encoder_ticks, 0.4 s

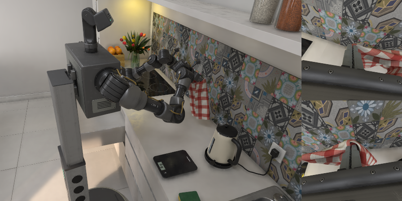R joints 53 5 -28 95 -38 -89 67, 721 -97 740, 85 -1 -53, -1 -100 0, 2. L joints 51 4 -33 97 -9 -88 42, 722 91 743, 84 -1 -54, -1 -100 1, 2. Torso joints 942. Base. Camera -237 -1069 1323, 45 74 -50, 87 -49 6
2646,2100,1725,3133,1612,1040,2811,2,2624,2098,1672,3148,1947,1045,2528,2,942,0,0,2048

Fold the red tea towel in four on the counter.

2648,2100,1729,3131,1600,1042,2820,0,2629,2104,1659,3150,1953,1045,2539,0,942,0,0,2048
